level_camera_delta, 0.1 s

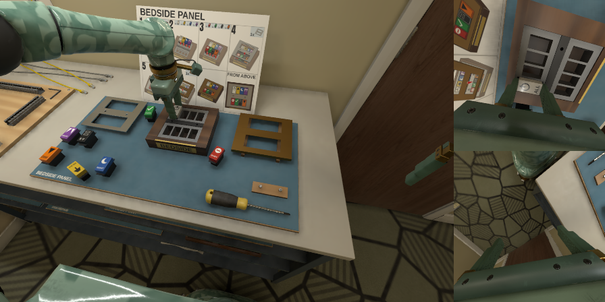R 383 309 145, -1 100 0, -82 -1 58, 110. L -162 411 487, 1 100 -1, -19 -1 -98, 44. Base. Head 12 52. Camera 473, 0 79 62, 100 0 0

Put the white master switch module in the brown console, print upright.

R500500500 L500502500500500500491 B500500500
